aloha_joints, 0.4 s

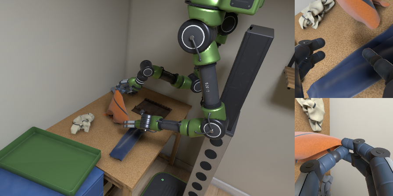R joints -44 2 110 -10 -94 27, 512 86 326, 84 22 -50, 48 13 87, 0, tips 0 0 144, 12 4 146, -12 1 146. L joints 0 -32 103 48 -57 10, 375 136 137, 81 -13 -58, -43 -80 -41, 60, tips 0 39 146, 12 -38 146, -12 -38 146. Torso joints 838. Base. Camera -105 959 939, 36 -77 -52, -86 -49 13
[0.008, -0.560, 1.800, 0.837, -0.987, 0.182, 0.48, 0.000, 0.039, 0.146, 0.012, -0.038, 0.146, -0.012, -0.038, 0.146, -0.763, 0.040, 1.912, -0.169, -1.639, 0.464, 0.00, 0.000, 0.000, 0.144, 0.012, 0.004, 0.146, -0.012, 0.001, 0.146, 0.838, 0.000, 0.000, 0.000]

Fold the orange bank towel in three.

[-0.062, -0.580, 1.784, 0.932, -0.821, 0.344, 0.48, 0.000, 0.039, 0.146, 0.012, -0.038, 0.146, -0.012, -0.038, 0.146, -0.833, 0.180, 1.741, -0.172, -1.611, 0.473, 0.00, 0.000, 0.019, 0.131, 0.012, -0.011, 0.138, -0.012, -0.016, 0.136, 0.838, 0.000, 0.000, 0.000]
